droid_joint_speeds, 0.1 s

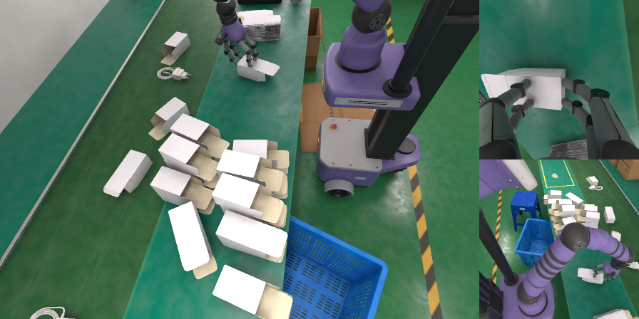R joints -18 29 -16 105 14 57 16, 492 64 805, -16 5 -99, 92 -35 -17, 46, tips 18 -51 147, 18 11 147, -18 11 147, -18 -52 145. Torso joints 390. Camera 252 905 1453, 20 -51 -84, -97 -19 -12

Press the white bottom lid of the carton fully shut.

[0.00, -0.01, 0.00, 0.01, 0.00, 0.00, 0.00, 0.76, 0.000, 0.000, 0.000, 0.000, -0.028, -0.013, 0.000, -0.034, -0.015, 0.000, 0.000, 0.000, 0.000]
